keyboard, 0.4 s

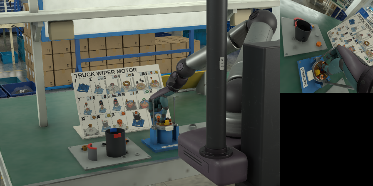R 58 556 1803, 0 100 -5, -92 2 39, 5, tips 15 33 124, 15 62 125, 7 44 68, -10 42 60, -22 40 54. Base. Camera 662, -1 24 97, 100 3 0

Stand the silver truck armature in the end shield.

> r8 z2 middle 0 0 1 ring 0 -1 1 little 0 0 1
